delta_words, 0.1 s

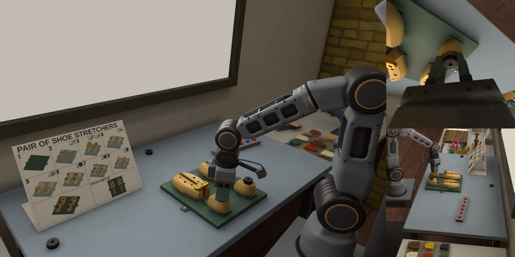R 113 524 749, -2 100 1, -10 1 -99, 28. Base. Camera 600, 2 40 92, 100 -5 0

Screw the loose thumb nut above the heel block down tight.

R right 0 tipaway 1 close 10 B500500500
